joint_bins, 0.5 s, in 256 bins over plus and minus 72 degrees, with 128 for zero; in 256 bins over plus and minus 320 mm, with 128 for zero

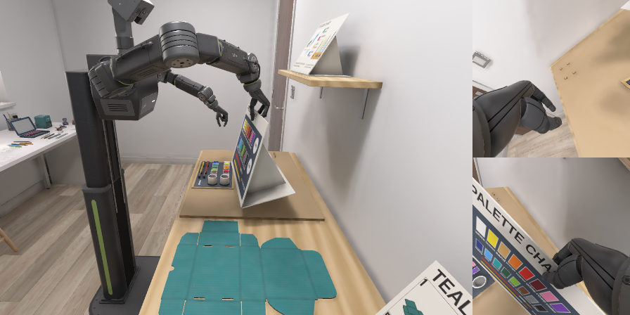R joints 114 31 -114 94 95 -61 50, 556 -89 344, -25 -1 -97, 94 23 -25, 0, tips 13 31 104, 17 42 105, 4 42 103, -10 39 102, -23 41 92. L joints 100 100 -123 121 46 -44 52, 404 439 185, -1 0 -100, -98 -19 1, 6, tips 12 -26 105, 13 -52 106, 6 -37 62, -8 -34 56, -18 -33 50. Torso joints 874. Base. Camera 479 -1086 563, 1 93 -36, 100 0 3

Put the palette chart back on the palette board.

121 104 130 109 128 129 135 1 128 128 128 128 128 128 128 128 128 128 128 128 128 128 128 128 128 128 129 128 127 128 18 128 128 128 128 128 128 128 128 128 128 128 128 128 128 128 128 128 128 128
